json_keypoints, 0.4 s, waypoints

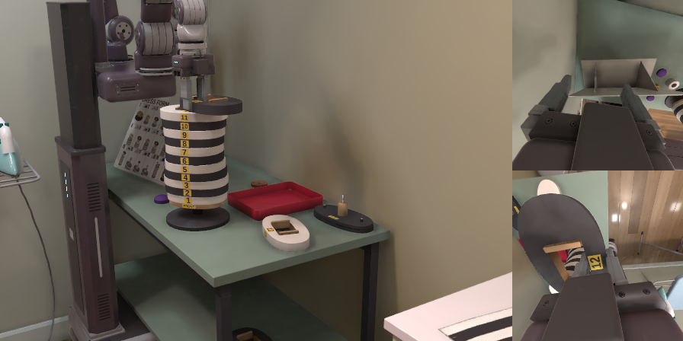R 10 -570 1099, 0 -1 -100, -99 -11 1, 32. L 300 232 1080, -1 1 -100, 0 -100 -1, 94. Base. Camera -611 -1939 1366, 48 83 -28, 86 -51 -1
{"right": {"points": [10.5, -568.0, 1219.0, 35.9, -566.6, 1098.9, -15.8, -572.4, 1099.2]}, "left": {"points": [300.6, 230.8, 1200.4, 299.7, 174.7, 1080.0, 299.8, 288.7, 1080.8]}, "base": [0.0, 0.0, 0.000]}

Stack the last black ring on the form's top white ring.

{"right": {"points": [37.5, -467.3, 1229.7, 54.7, -456.0, 1109.7, 20.1, -480.0, 1109.8]}, "left": {"points": [300.9, 231.2, 1200.3, 300.0, 174.9, 1080.0, 300.1, 288.9, 1080.6]}, "base": [0.0, -0.2, 0.000]}
